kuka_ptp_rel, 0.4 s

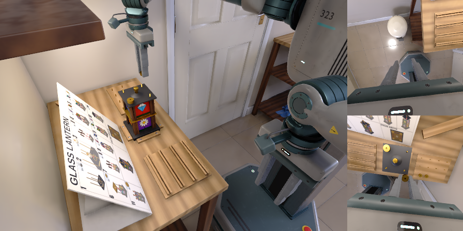R joints 101 70 -100 116 93 -89 41, 510 -419 234, 0 -1 -100, 7 -100 1, 22. L joints 88 38 -94 137 85 -88 103, 407 140 178, 0 1 -100, 6 -100 -1, 46. Torso joints 755. Base. Camera 719 265 630, -33 -67 -66, -90 45 -1

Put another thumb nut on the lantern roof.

R: PTP_REL {A1 -0.89, A2 -6.37, A3 -0.35, A4 2.00, A5 -0.26, A6 1.88, A7 8.25}
R: GRIP(14.5)
L: PTP_REL {A1 -0.03, A2 -0.09, A3 -0.03, A4 0.09, A5 -0.09, A6 -0.03, A7 0.19}
